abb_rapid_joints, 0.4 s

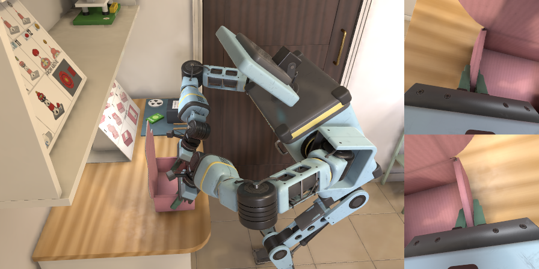R joints 130 28 -109 118 57 -79 105, 523 -108 23, 49 -8 -87, -16 -99 0, 10. L joints 133 31 -111 114 -121 67 -94, 553 100 33, 50 -6 -87, -13 -99 0, 8. Torso joints 299. Base. Camera 631 908 915, -18 -79 -58, -98 22 0
T_ROB_R: MoveAbsJ [129.7,28.4,-109.1,117.6,57.2,-79.0,105.3], vmax, fine, tool0;
T_ROB_R: g_MoveTo 9.9;
T_ROB_L: MoveAbsJ [132.9,30.6,-111.2,114.1,-121.2,66.7,-94.0], vmax, fine, tool0;
T_ROB_L: g_MoveTo 8.2;
Set_torso [299.0];
Set_base [0.0,0.0,0.0];

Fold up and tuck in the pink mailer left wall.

T_ROB_R: MoveAbsJ [129.1,28.2,-109.8,117.3,55.9,-78.7,105.7], vmax, fine, tool0;
T_ROB_R: g_MoveTo 8.6;
T_ROB_L: MoveAbsJ [130.1,29.9,-112.3,112.6,-124.1,65.6,-92.4], vmax, fine, tool0;
T_ROB_L: g_MoveTo 8.1;
Set_base [-0.1,0.0,0.0];
